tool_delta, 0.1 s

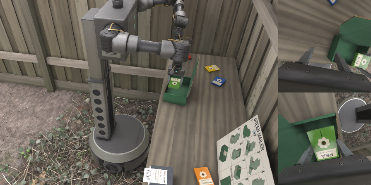R 256 1027 1321, 0 100 0, -96 0 28, 74. L 326 986 1545, 21 94 -25, -20 -21 -96, 70. Base. Camera 1948, 0 65 76, 100 -1 0

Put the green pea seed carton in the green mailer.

R493497506500500500498 L500499500 B500500500
